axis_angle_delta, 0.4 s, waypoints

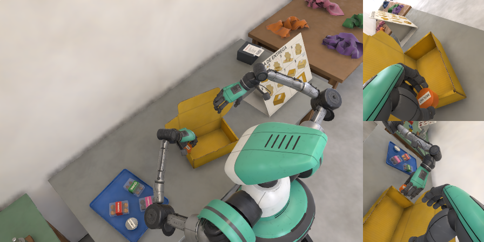R 404 -223 317, 24 4 -97, 34 93 12, 73, tips 15 2 124, 21 91 125, 4 91 126, -13 91 122, -27 93 108. L 475 -32 138, 10 -1 -100, 15 99 1, 37, tips 15 -19 125, 21 -70 125, 4 -71 126, -12 -65 122, -27 -90 109. Base. Camera -154 502 1378, 48 -39 -78, -70 -71 -7

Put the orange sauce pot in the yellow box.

right position: 0.0 0.0 0.0; thumb: 0.0 0.0 0.0; index: 0.0 0.0 0.0; middle: 0.0 0.0 0.0; ring: 0.0 0.0 0.0; little: 0.0 0.0 0.0
left position: -5.0 -11.5 -1.4; rotation: -0.03 0.00 -1.00 10.1; gripper: 2.2; thumb: 0.0 -1.1 -0.2; index: 0.0 0.6 -0.1; middle: 0.0 0.5 -0.1; ring: 0.0 0.0 0.0; little: 0.0 0.0 0.0
base: 0.0 0.0 0.0
